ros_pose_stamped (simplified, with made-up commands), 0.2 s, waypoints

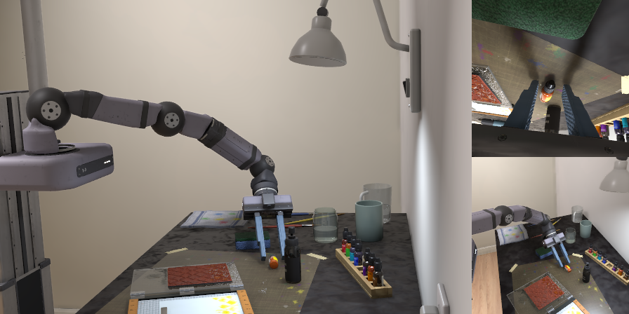R 568 160 21, 25 -67 -70, 93 37 -2, 40. Camera 958 -1410 524, -29 95 -15, 96 28 -5
pose: {position: {x: 0.5678, y: 0.1597, z: 0.0208}, orientation: {x: 0.517, y: 0.764, z: -0.225, w: 0.314}}
gripper: {position: 0.0400}

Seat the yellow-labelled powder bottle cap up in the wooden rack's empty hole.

pose: {position: {x: 0.5682, y: 0.1598, z: 0.0207}, orientation: {x: 0.515, y: 0.765, z: -0.225, w: 0.314}}
gripper: {position: 0.0120}
